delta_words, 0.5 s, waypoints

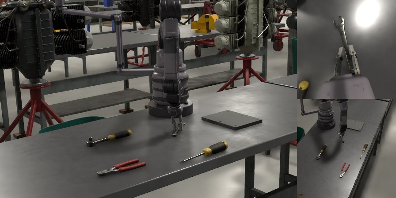R 97 611 1906, 11 93 36, 96 0 -28, 13. Camera 1502, -1 25 97, 100 3 0

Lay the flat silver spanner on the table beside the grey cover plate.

R up 45 tipaway 0 close 12
